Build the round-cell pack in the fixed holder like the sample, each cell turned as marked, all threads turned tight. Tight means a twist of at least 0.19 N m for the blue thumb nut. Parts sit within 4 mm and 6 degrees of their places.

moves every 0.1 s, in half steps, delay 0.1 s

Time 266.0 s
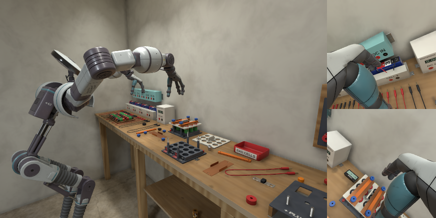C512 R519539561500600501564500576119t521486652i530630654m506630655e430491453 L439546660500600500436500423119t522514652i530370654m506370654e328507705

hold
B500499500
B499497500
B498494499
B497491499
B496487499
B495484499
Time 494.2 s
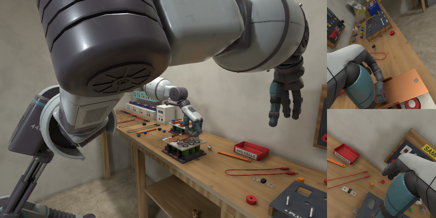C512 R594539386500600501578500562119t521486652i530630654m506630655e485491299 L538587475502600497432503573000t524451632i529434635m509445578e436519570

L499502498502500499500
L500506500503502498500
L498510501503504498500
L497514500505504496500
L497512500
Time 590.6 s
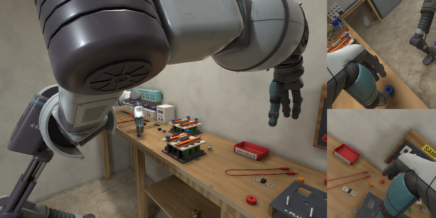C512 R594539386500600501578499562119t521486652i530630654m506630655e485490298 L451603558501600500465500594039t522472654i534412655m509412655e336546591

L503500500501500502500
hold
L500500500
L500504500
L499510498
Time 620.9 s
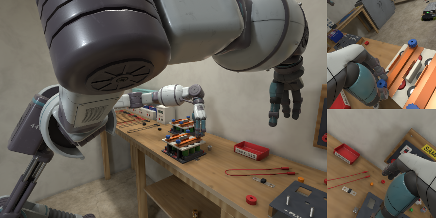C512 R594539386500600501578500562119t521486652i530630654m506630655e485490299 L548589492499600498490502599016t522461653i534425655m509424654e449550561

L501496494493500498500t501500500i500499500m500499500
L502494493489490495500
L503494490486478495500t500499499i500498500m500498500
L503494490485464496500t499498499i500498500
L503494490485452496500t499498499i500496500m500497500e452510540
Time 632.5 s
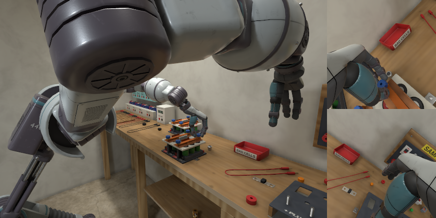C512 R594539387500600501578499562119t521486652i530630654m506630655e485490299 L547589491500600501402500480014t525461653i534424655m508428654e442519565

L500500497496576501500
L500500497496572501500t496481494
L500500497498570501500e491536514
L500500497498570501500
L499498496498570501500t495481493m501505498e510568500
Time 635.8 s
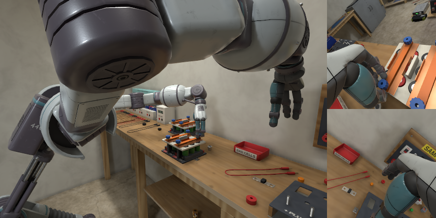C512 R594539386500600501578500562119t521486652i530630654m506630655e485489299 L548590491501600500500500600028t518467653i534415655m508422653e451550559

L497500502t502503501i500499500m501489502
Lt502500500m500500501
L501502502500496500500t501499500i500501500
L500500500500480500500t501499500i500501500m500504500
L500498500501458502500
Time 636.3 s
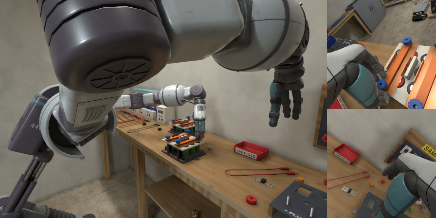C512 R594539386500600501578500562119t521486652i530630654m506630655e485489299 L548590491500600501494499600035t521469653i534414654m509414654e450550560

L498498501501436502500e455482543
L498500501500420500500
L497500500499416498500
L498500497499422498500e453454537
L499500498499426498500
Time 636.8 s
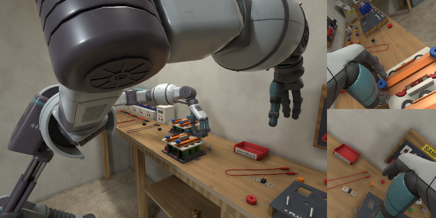C512 R594539386500600501578499562119t521486652i530630654m506630655e485489299 L548590492499600501432498574034t521469653i534415655m509415654e438542571

L499500498500428497500e477460517
L498502497500428497500e490506507
Re502504499 L498500497500432497500e503536498
L500498500500440497500
L500504500500454500500t500498500i500503500m500503500
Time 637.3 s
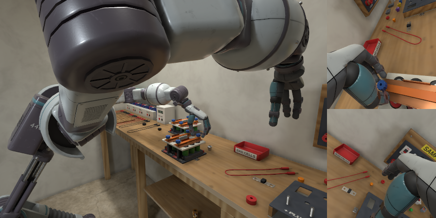C512 R594539386500600501578500562119t521486652i530630654m506630655e485490299 L547590491500600500402500519034t521469653i534415655m509415654e436542572

L502498499502476499500t500495500i500506500m500506500
Lt500491500i500509500m500509500
Lt500489500i500510500m500510500
Lt500495500i500506500m500505500
Lt500499499i499502499m500501499
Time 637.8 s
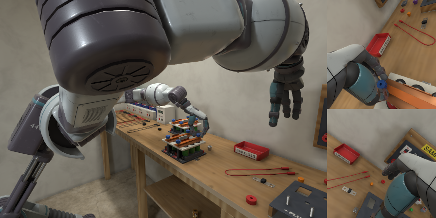C512 R594539386500600501578500562119t521486652i530630654m506630655e485490299 L547589491500600500400500509018t521462654i534424655m509423655e437541571

L500502500t501490497i499505498m500505497
Lt502481494i498509497m499509496
Lt502477492i498511496m499511495
hold
L501500502500506500500t501483495i499509497m500509497
L501500502498522501500t501485496i499508498m500508498
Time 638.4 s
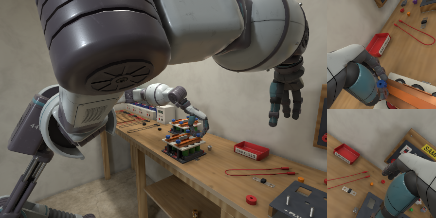C512 R594539386500600501578500562119t521486652i530630654m506630655e485490299 L547590491500600501401500511015t522460653i534425654m509424654e437541572

L501500502498540501500t501484495m500508497
L500500500500558500500t500482494i498509497e492502506
L500500500500570500500t499481494i498510497m500508497
L502500499498574501500t498479493i498512496m500509496e510520493
L500500497498576501500t496479493i498514496
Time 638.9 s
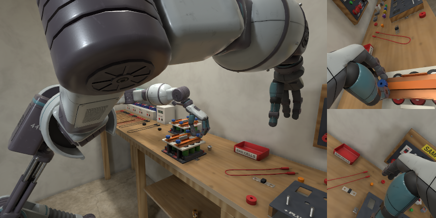C512 R594539387500600501578500562119t521486652i530630654m506630655e485490299 L548590492500600501416499554014t526460653i534423655m509426654e436543573

L499500498500578500500t494479493
L500500500500580500500t492479493
L499500498498568501500t489480493i497513495m500506498e543522464
L498500497500552503500
L498500497501530502500t486480493m500505498
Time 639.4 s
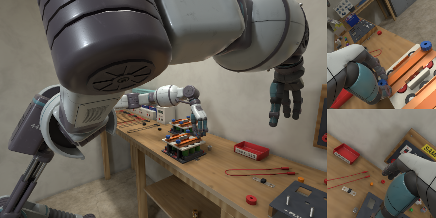C512 R594539386500600501578500562119t521486652i530630654m506630655e485490299 L548590492500600500469500595012t531458653i534423655m508429653e445552565

hold
Lt484480492m501503498
hold
L496500498502504499500t483480492
L496500498502516499500
L496500498500530500500
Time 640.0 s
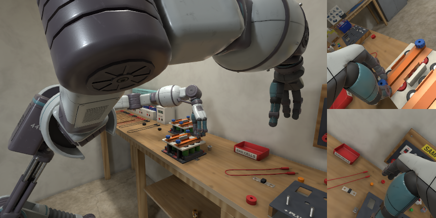C512 R594539386500600501578500562119t521486652i530630654m506630655e485490299 L548590492500600500473500596012t531459653i533423655m508429653e446552564

L495500496501536502500
L495498496501536502500i498517495m501503499
L493498498503526500500e519494481
L492498499503512500500t505485496i498517495
Lt508485496i497517495m500500501
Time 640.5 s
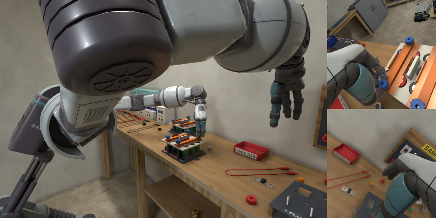C512 R595539386500600501578500562119t521486652i530630654m506630655e485490299 L549590491501600500499500600006t510455650i534424655m509432652e452553558

Lt508484496
Lt507486497i498514496
Lt502495499i500505498m500500499
Lt500500499i500500499
Lt500500499i500499499m500499499
Lt500501500m500498500
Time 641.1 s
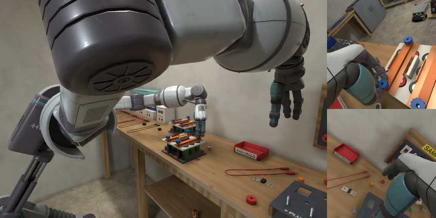C512 R594539386500600501578500562119t521486652i530630654m506630655e485490299 L549590491500600500500500600009t510457650i535422655m508432652e452553558

Li500499500
Lt501503500i500498500m501496500
Lt504508501i499495500m501488501
Lt508513502i499492500m502481502
Lt509512502i499495500m501482502
Lt507506502m500492502
Lt504501501m499500501
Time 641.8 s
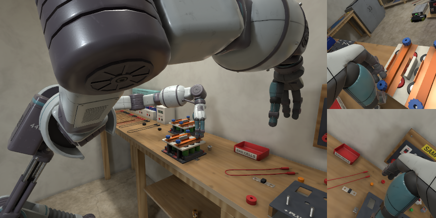C512 R594539386500600501578499562119t521486652i530630654m506630655e485490299 L548589491500600500500500600034t517469652i534414655m510414654e452553558

L501502502500498500500
L500500500500480500500
L498498501501460502500m500501500
L498498501501438502500e453486544
L497498500500420500500e441462555
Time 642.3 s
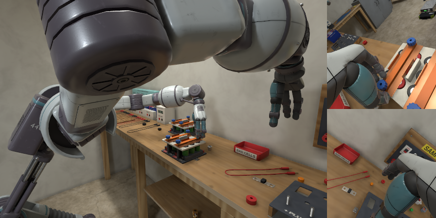C512 R594539386500600501578500562119t521486652i530630654m506630655e485490299 L548590491499600501480499598035t521470653i534414655m509414655e446552563

L497500500499416498500e442450553
L499500498500422497500
L499500498500426497500
L499500498499428498500
L499500498499428498500e489500508
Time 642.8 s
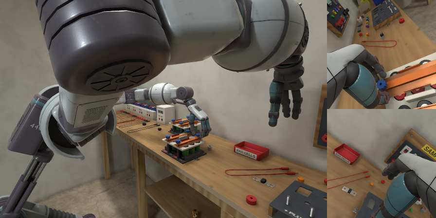C512 R594539386500600501578499562119t521486652i530630654m506630655e485490299 L548590491499600501424498565035t521470653i533414655m509415655e437541571

L500498497500432497500e502546499
L499500498500440497500e510550493
L500500500502452499500t500497500i500503500m500503500
L502502499502474499500t500494500i500507500m500506500
L500500497502492499500t500491500i500510500m500509500
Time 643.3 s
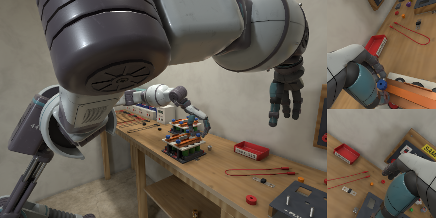C512 R594539387500600501578500562119t521486652i530630654m506630655e485490299 L547589491499600500401499510032t521468653i533416655m509416655e437546571

Lt500489500i500506500
Lt500496500i500506500m500506500
Li500502499m500502499
Lt501490496i499506498m500506497
Lt502481493i498509496m499509495
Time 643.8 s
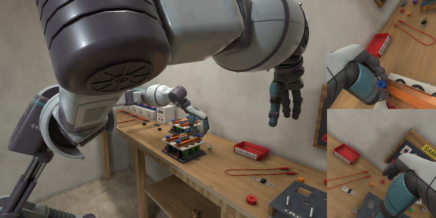C512 R594539386500600501578500562119t521486652i530630654m506630655e485490299 L547589491500600500400500509018t521462654i534424655m509423655e437546571

Lt503477492i498511496m499511495
hold
L500498500500504500500
L501498502500520500500
L501498502500538500500
L501498502500556500500e492508506
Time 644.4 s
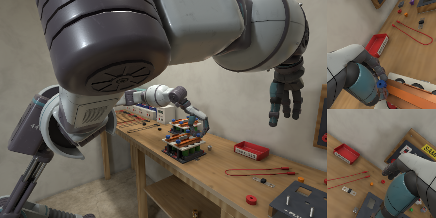C512 R594539386500600501578500562119t521486652i530630654m506630655e485490299 L547590491500600500402500519015t522461653i533425654m508425654e436547572

L500498500498570501500e497500502
L500498500498574501500t497481494i499511497m500507497
L502498499500574500500t495479493i498513496m500507497
L502498499500578500500t492480493
L500498500498580501500t489480493m501505498e541526465
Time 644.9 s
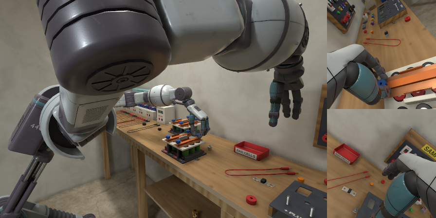C512 R594539387500600501578500562119t521486652i530630654m506630655e485490299 L548590492500600501432499574012t531458653i534423655m507428653e439552569

L500498497498570501500t487481493i498515495
L496498495500554500500
L496498495500532500500t488481493i498517495m501502499
L496498495501514502500
Lt486480492i498515495
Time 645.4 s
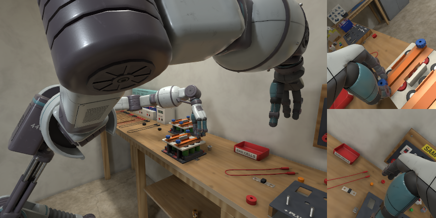C512 R594539386500600501578500562119t521486652i530630654m506630655e485490299 L548590492500600500473500596013t529459653i534423655m508429653e446555563

hold
hold
L495500496501514502500
L495500496500528500500e520496483
L495500496500536500500
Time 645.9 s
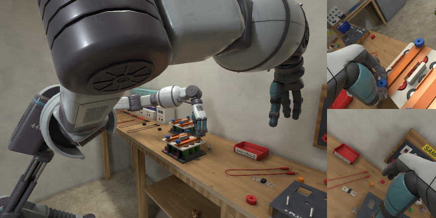C512 R594539386500600501578500562119t521486652i530630654m506630655e485490299 L548590492500600500479500598013t520459652i535422655m508429653e448555561

L495498496503536500500t501481494i497517495
L493498498503526500500
Lt504481494i496517494
hold
Lt505480494i496518494m500501500
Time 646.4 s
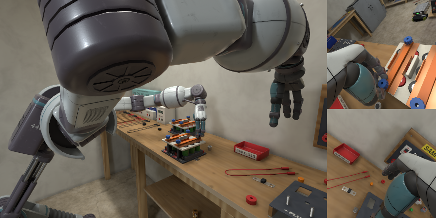C512 R594539386500600501578500562119t521486652i530630654m506630655e485490299 L549590492501600500499500600010t515458652i534423655m508431652e452555558

Lt504482495i498516495
Lt502493498i499507498
Lt499500500i500500499m500500499
Lt500501500i499499500m500499500
Lm500498500
Lt500500499i500499500
Lt500502500i500498500m501496500
Lt501507500i500495499m501489500
Lt504511501i500492499m501482502
Lt505510501i500491499m502478502
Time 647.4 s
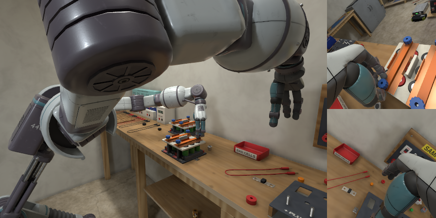C512 R594539386500600501578500562119t521486652i530630654m506630655e485490299 L549590492501600500500500600018t515462652i534419655m508428652e452555558

Li500496500m501489502
Lm500498500
Lt501501500m499503500
L500494500
L500484500t501499500i500501500m500500501
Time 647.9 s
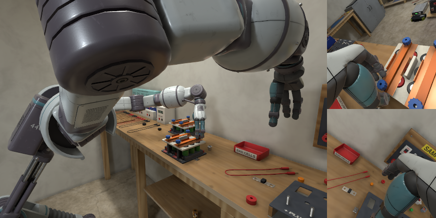C512 R594539386500600501578500562119t521486652i530630654m506630655e485490299 L548590492500600501500499600040t520472653i534412655m509411654e452555558

L499464498500490500500t501501500
L499444498501476502500t501495500i499503500m500501500e489464515
L497426500501458502500t500501501i500501500e474452529
L494416499500440500500t500498500i500501500m500502499e464446539
L492408496500428500500t500501500m500502500e450436544
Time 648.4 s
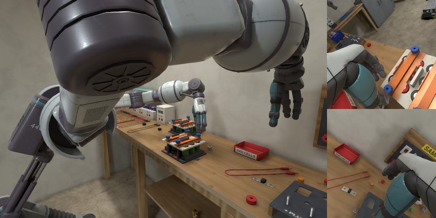C512 R594539386500600501578500562119t521486652i530630654m506630655e485490299 L548576491499600502477498597037t521470653i534414655m509412654e447545563

L488406494500422500500e450424539
L485404489499420498500e454410531
L478410484499420498500e455404526
L471416477500422497500e459400512
L464420472500424497500e467396499
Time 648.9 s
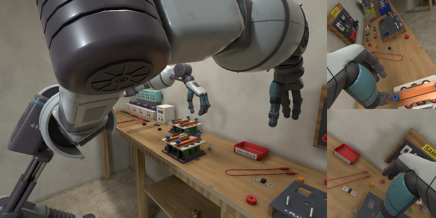C512 R594539386500600501578500562119t521486652i530630654m506630655e485490299 L544554489498600501422498563036t521470653i534414655m509414654e438526570

L454438467500424500500e472396488
L446454460500424500500
L443484455500422500500
L441514454500422500500
L445546459500420500500e523440451
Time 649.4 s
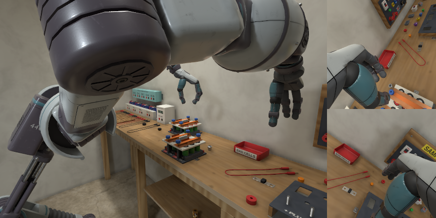C512 R594539386500600501578500562119t521486652i530630654m506630655e485490299 L530539478499600499401499489036t521470653i534414655m509414654e432497564

L452566465503420500500e541452440
L463580473501420502500e556472434
L473590477501420502500e568490430
L481596484502420503500e574506428
L486598488502420503500e575520430
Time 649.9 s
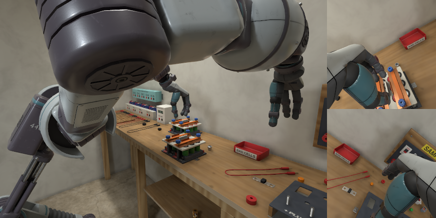C512 R594539386500600501578500562119t521486652i530630654m506630655e485490299 L519559471501600498434500425036t521471653i534414655m509414654e446491547

L489596491502422503500e566508424
L492592493501426502500e556502427
L495574494501440502500e549530452
L498552497501458502500e541562485
L498530501501476502500e526552498
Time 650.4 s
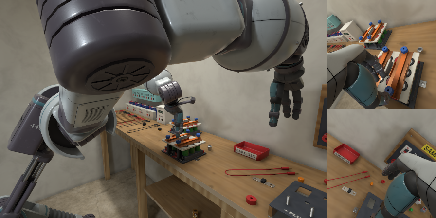C512 R594539386500600501578500562119t521486652i530630654m506630655e485490299 L517580469501600499489499401036t521471653i534414655m509414654e458494535

L500514500e513526498
L499502498500498500500
hold
hold
L502504499
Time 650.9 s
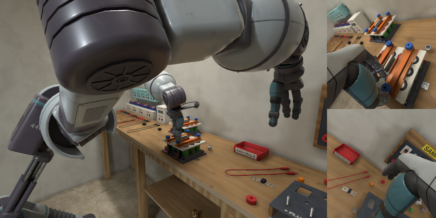C512 R594539386500600501578500562119t521486652i530630654m506630655e485490299 L517584469501600500500500400036t521471653i534414655m509414654e461501534

L502508499
L502516499
L500520497
L500520497
L499516498e508528504
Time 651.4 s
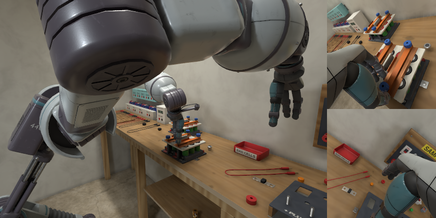C512 R594539386500600501578500562119t521486652i530630654m506630655e485490299 L517587468501600500500500400036t521471653i534414655m509414654e462503534

L500510500t500497500i500504500m500504500e506526505
Lt500493500i500507500m500507500
L500500500t500490500i500510500m500510500
Lt500489500i500511500m500510500
Lt500492500i500506500m500505500
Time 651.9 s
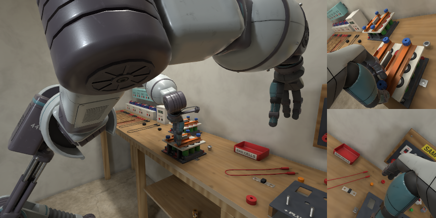C512 R594539386500600501578500562119t521486652i530630654m506630655e485490299 L517589468501600500500500400023t522465653i534420655m509420654e463507535

Lt500501500i500502499m500501499
Lt501492497i499505498m500505497
Lt502483494i498509497m499509496
Lt502478492i498512496m499512495
Lt502479493
Lt502479493i498513496
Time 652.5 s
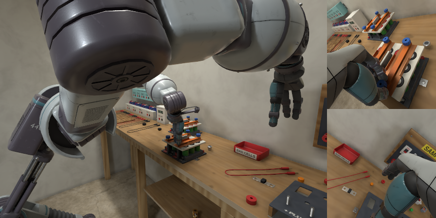C512 R594539386500600501578500562119t521486652i530630654m506630655e485490299 L517589468501600500500500400015t522460653i534425655m509424654e464507535

hold
L500500500498512501500i497512496
L500500500498528501500e487482509
L498500501500548500500e473448510
L498500501500568500500e462450526
L498500501500580500500e456484552
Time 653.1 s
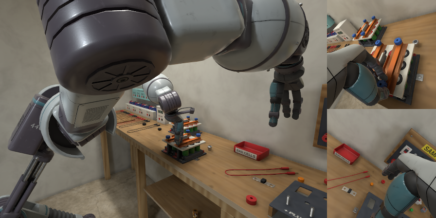C512 R594539386500600501578500562119t521486652i530630654m506630655e485490299 L517589468500600500473500404014t525460653i534425655m508426654e461502536

L500500500499584498500t497479493m500509497
L501500502497584500500
L501500502497582500500
L501500502499582498500e437520576
L501500502499584498500t495479493
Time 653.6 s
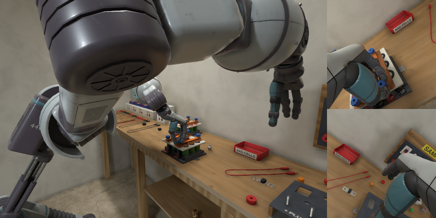C512 R594539386500600501578499562119t521486652i530630654m506630655e485490299 L517589469500600500410500456014t526460653i533424655m508427654e445503556

L501500502497584500500e436524564
L501500502497584500500
L503500500497580500500t493479493m501507497
L503500500497576502500e458522538
L502500499497572502500
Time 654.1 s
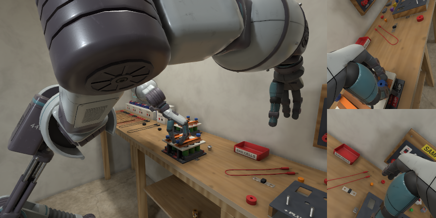C512 R594539387500600501578499562119t521486652i530630654m506630655e485490299 L517589469500600501404499529014t527460653i533424655m508427654e431508570

L502500499497568500500t491479492e478518521
L502500499497564500500
L500500497498564501500
L499498496498564501500t492479492i498515495m500503498
L499498496498564501500
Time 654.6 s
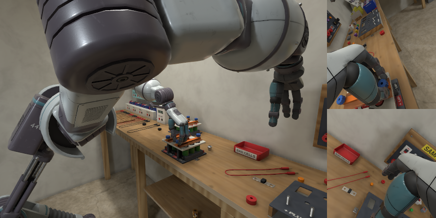C512 R594539387500600501578500562119t521486652i530630654m506630655e485490299 L517589470501600501432500574014t525460653i533422655m508429653e428514574

L498500494500568503500e532574494
L496500495500574503500
L496498495500580503500t502480494i498517495e553566471
L496498495501582504500
L494498495501572504500t505482495i497519494m501500501e556536459
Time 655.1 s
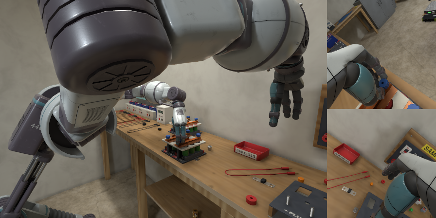C512 R594539386500600501578500562119t521486652i530630654m506630655e485490299 L519589469501600500499500600008t515455651i534421656m508433651e439536570

L490500497502558503500t506483495i497521493e546520464
L492500499502536503500e528510477
hold
Lt505482495i497517495m500498502
Lt505483495i497516495m500497502
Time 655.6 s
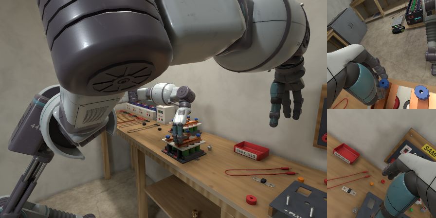C512 R594539386500600501578500562119t521486652i530630654m506630655e485490299 L519589469501600500525500597009t516457652i535422656m509433652e445539565

Lt505485496m500496502
L492502499501514502500t505486496i497515495m500496501
L490502500503528500500t505488497m501495502
L490504500503534500500t505488497i498515496m501495502e525504477
L492504499502536503500t505487496i498516495e529500472
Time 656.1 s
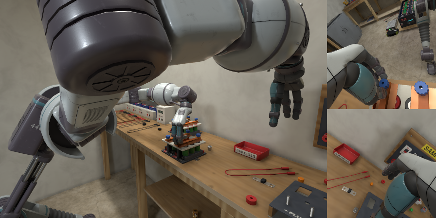C512 R594539386500600501578500562119t521486652i530630654m506630655e485490299 L518589469502600500540499592011t518458653i534421656m509431653e448540562

L491504502502528503500
Li498517495m500499500
Lt504483495i498517494m500502499
Lt505480494i497518494m499504498
Lt505482495i497516495
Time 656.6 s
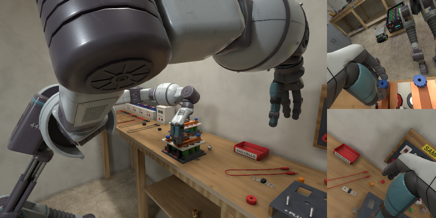C512 R594539386500600501578500562119t521486652i530630654m506630655e485490299 L518589469501600500550499587013t518460653i535423656m509429654e451540560

Lt503492498i498507498m500501500
Lt500501500i500499500m501499500
Lm501498500
Lt500501500i500499500
L496502501m500498500
Lt501502500i500498500m500497501
Lt501506500i500494499m500491501
Lt503510500i499492499m500485501
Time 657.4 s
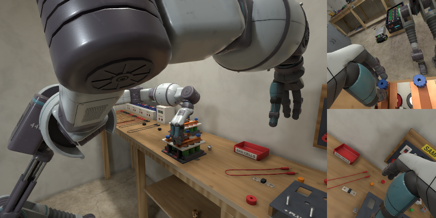C512 R594539386500600501578500562119t521486652i530630654m506630655e485490299 L518590469501600500550499586022t518464653i535419656m509424654e451540560

Lt503511500i499492499m500482500
Lt502506501i499496500m500492500
Lt501501501i500499500m500499500
Lt500499500
L500494500m500502500
